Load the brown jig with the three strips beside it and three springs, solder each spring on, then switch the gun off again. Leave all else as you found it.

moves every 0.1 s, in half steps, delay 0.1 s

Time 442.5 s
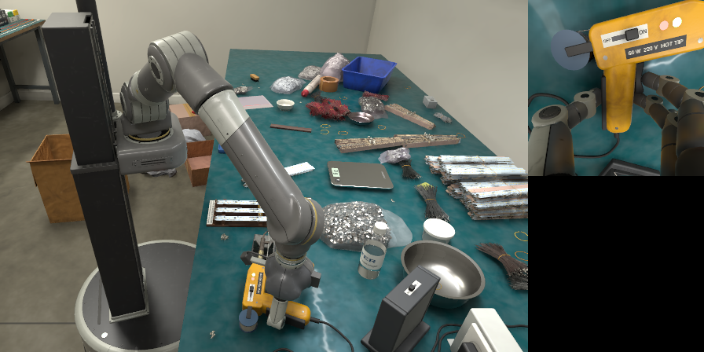C533 R518674385501600509536492593039t500470676i530544677m500533678r470594676e458554439

hold
hold
hold
hold
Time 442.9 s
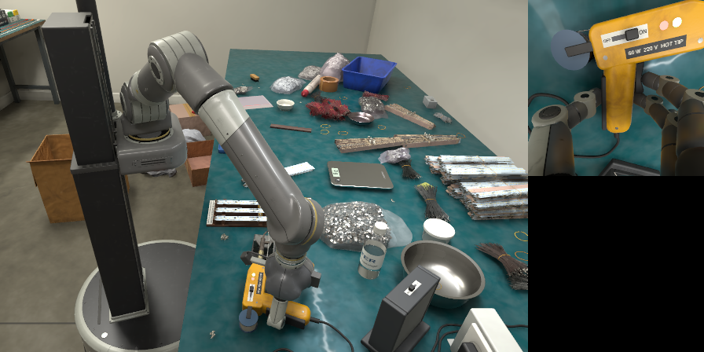C533 R518674385501600509536492593039t500470676i530544677m500533678r470594676e458554439

hold
hold
hold
hold
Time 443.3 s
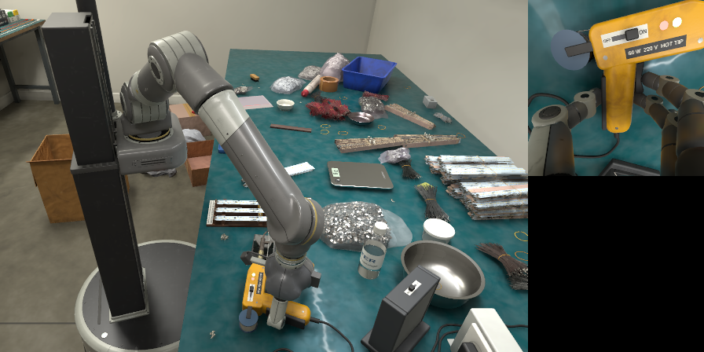C533 R518674385501600509536492593039t500470676i530544677m500533678r470594676e458554439

hold
hold
hold
hold
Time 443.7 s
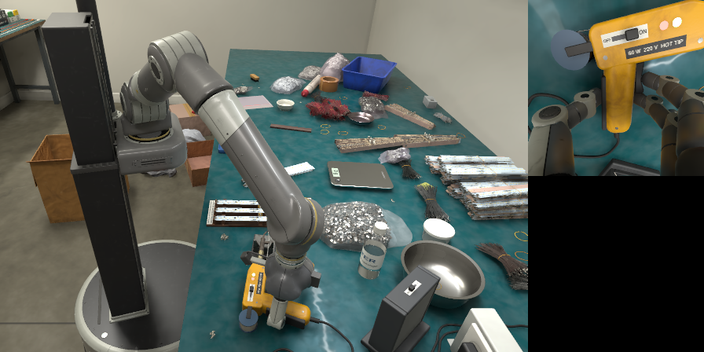C533 R518674385501600509536492593039t500470676i530544677m500533678r470594676e458554439

hold
hold
hold
hold
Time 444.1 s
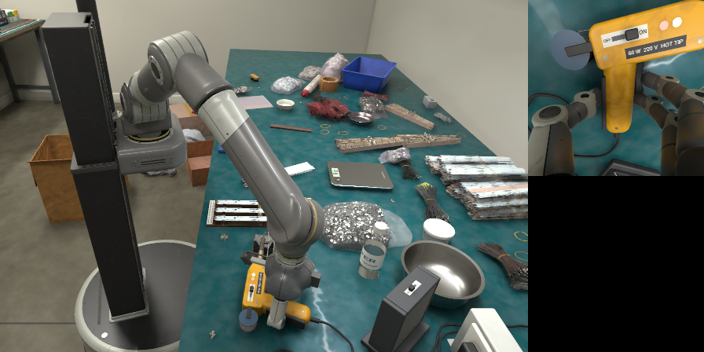C533 R518674385501600509536492593039t500470676i530544677m500533678r470594676e458554439

hold
hold
hold
R500500500499500498500t500515496i500494500m500482495
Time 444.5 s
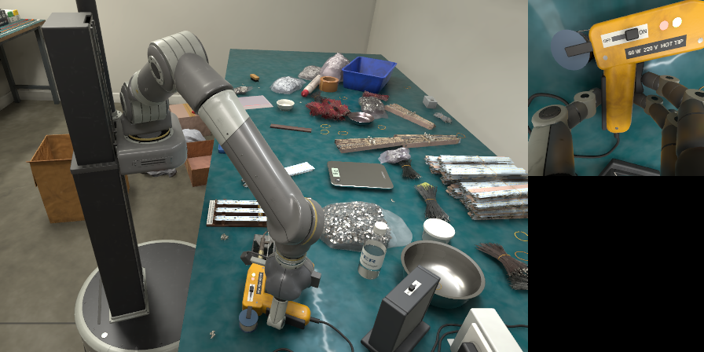C533 R518674385501600509536492593039t500470676i530544677m500533678r470594676e458554439

Rt500504499i500498500m500494499
Rt500499500i500501500m500501500
Rt500498500i500501500m500502500
Rt500497500i500501500m500503500
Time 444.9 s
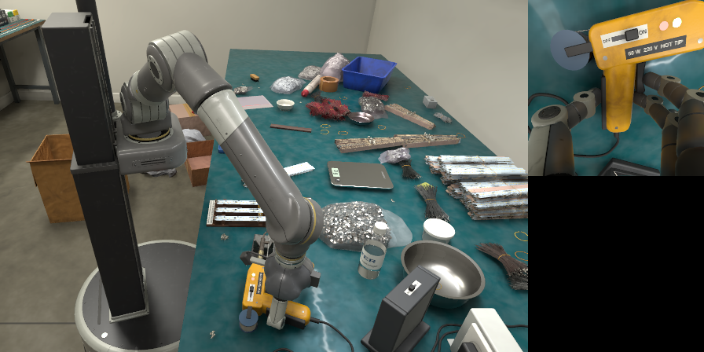C533 R518674385501600509536492593043t500468676i530548677m500534679r470594676e457554439

Rt500496500i500501500m500505500r500502499
Rt500481499i500510500m500513499r500515492
Rt500472499i500520500m500519500r500517491
Rt500471499i500529499m500524500r500516490
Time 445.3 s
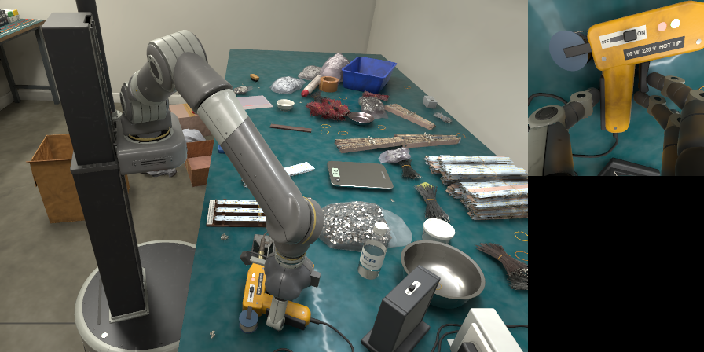C533 R518674385501600508536492593062t500458676i530556678m500543678r470602672e457554439

Rt500481500i500516500m500517500r500515489
Ri500502500r500513490
Rt500497500i500492500r500509494
Ri500491501r500505496
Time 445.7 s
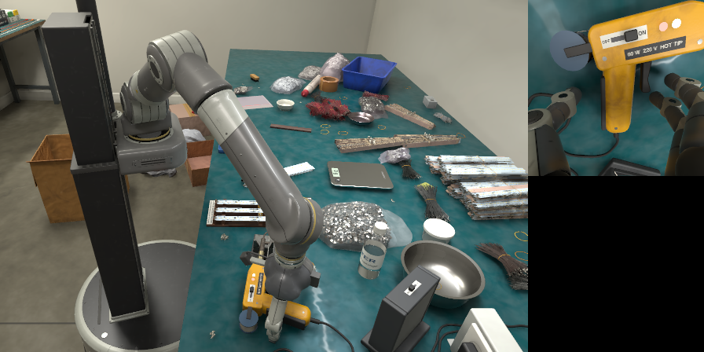C533 R518674385501600508536492593104t500435676i530575678m500563678r470621660e457554439

Ri500492501r500502498
Ri500493500
hold
Rr500501499
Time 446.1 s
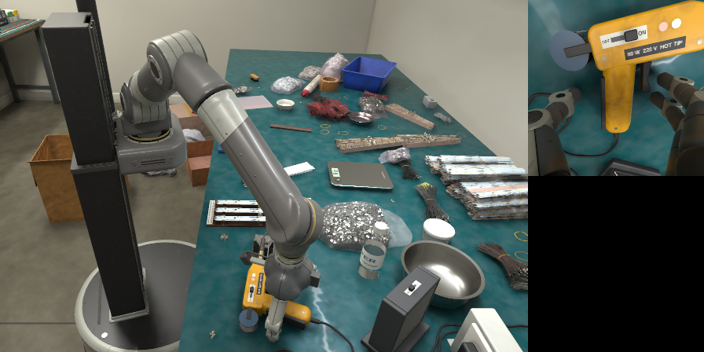C533 R518674385501600508536492593105t500435676i530565678m500563678r470624657e457554439

hold
hold
hold
hold
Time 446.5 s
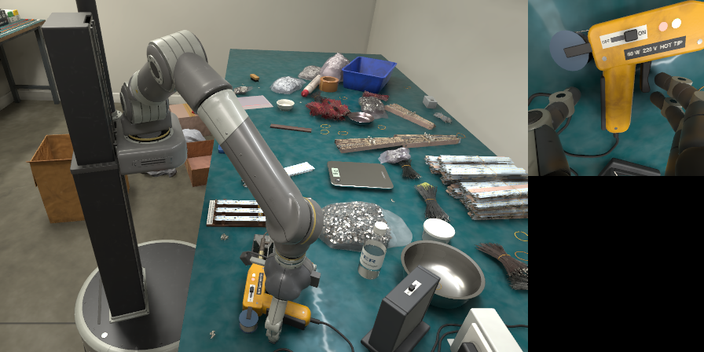C533 R518674385501600508536492593105t500435676i530563678m500563678r470624657e457554439

hold
hold
hold
hold
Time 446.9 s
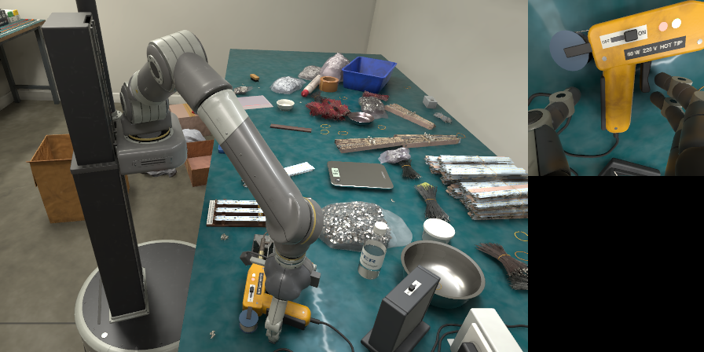C533 R518674385501600508536492593105t500435676i530563678m500563678r470624657e457554439

hold
hold
hold
hold
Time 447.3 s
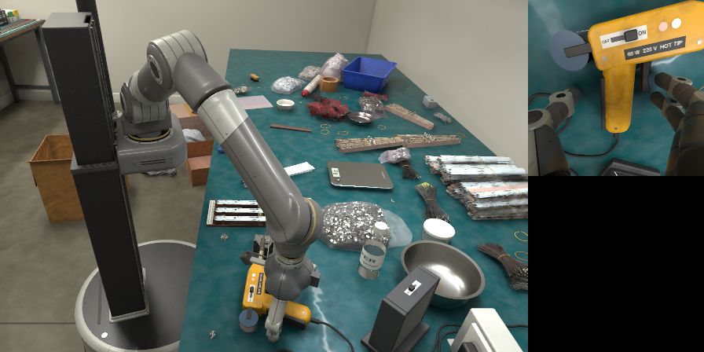C533 R518674385501600508536492593105t500435676i530563678m500563678r470624657e457554439

hold
hold
hold
hold
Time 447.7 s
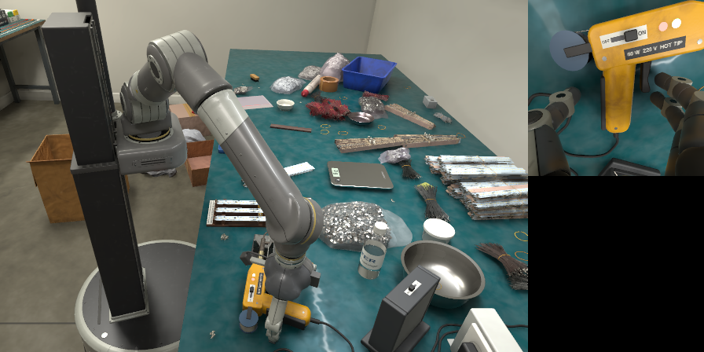C533 R518674385501600508536492593105t500435676i530563678m500563678r470624657e457554439

hold
hold
hold
hold
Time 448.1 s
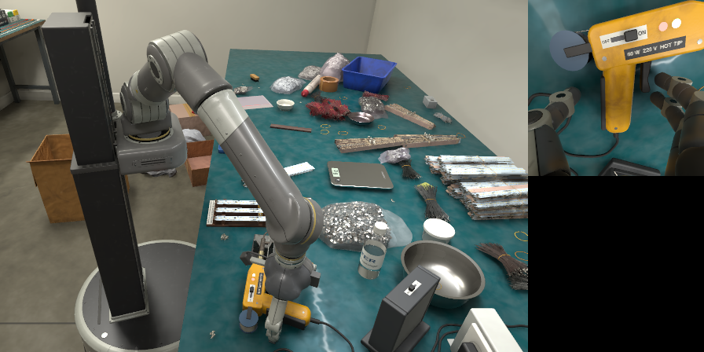C533 R518674385501600508536492593105t500435676i530563678m500563678r470624657e457554439

hold
hold
hold
hold
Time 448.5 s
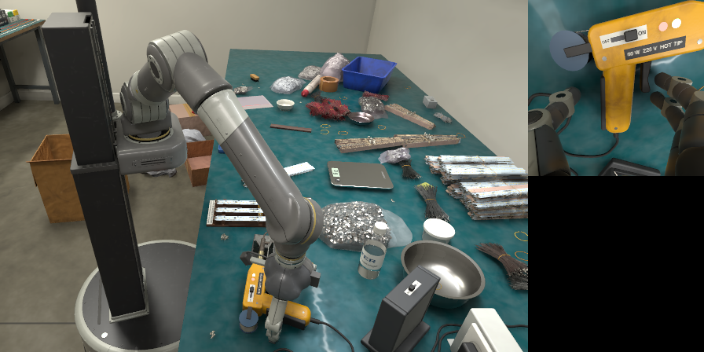C533 R518674385501600508536492593105t500435676i530563678m500563678r470624657e457554439

hold
hold
hold
hold
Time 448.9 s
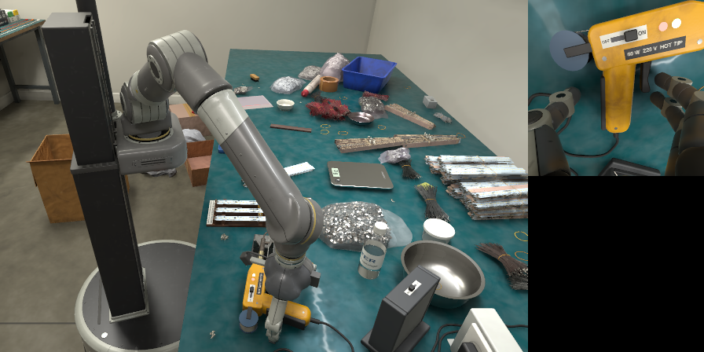C533 R518674385501600508536492593105t500435676i530563678m500563678r470624657e457554439

hold
hold
hold
hold
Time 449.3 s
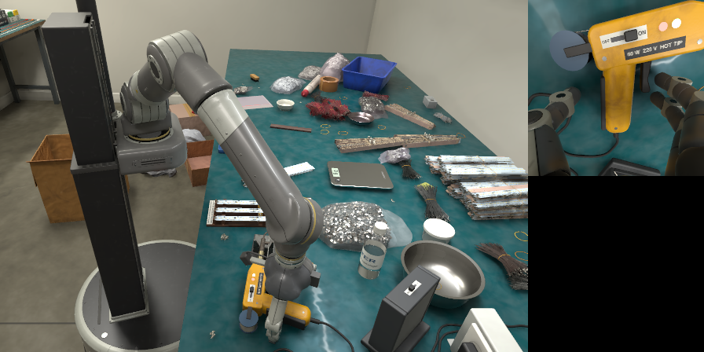C533 R518674385501600508536492593105t500435676i530563678m500563678r470624657e457554439

hold
hold
hold
hold
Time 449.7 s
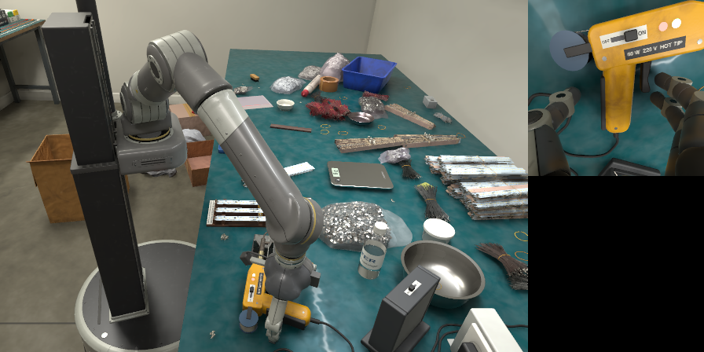C533 R518674385501600508536492593105t500435676i530563678m500563678r470624657e457554439

hold
hold
hold
hold
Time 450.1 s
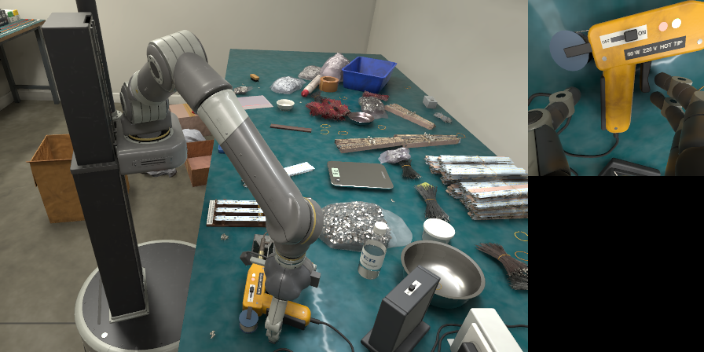C533 R518674385501600508536492593105t500435676i530563678m500563678r470624657e457554439

hold
hold
R497474499
R490448499
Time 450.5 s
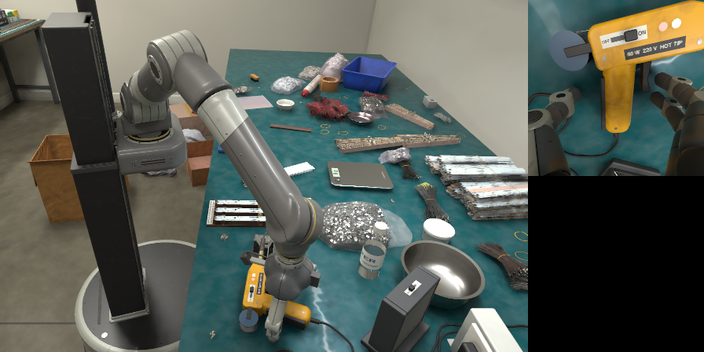C533 R518674385501600508536492593105t500435676i530563678m500563678r470624657e457553440

R455446498
R419460495
R403472490
R406482491
